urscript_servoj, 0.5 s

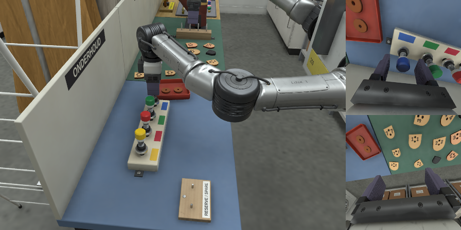R joints 112 43 -93 95 -73 100 -126, 528 -227 242, 0 0 -100, 0 -100 0, 94. L joints 89 19 -80 68 85 -98 -125, 639 103 111, 0 0 -100, -11 99 0, 60. Torso joints 183. Camera 496 900 608, 8 -79 -61, -99 -10 1
servoj([1.9491, 0.7487, -1.6220, 1.6652, -1.2737, 1.7487, -2.2049]) # right
rq_move(0) # right
servoj([1.5490, 0.3304, -1.3964, 1.1945, 1.4896, -1.7170, -2.1760]) # left
rq_move(93) # left
set_torso([0.183])

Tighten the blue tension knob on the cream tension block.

servoj([1.5980, 0.3237, -1.3684, 1.1847, 1.5148, -1.7745, -2.1771]) # left
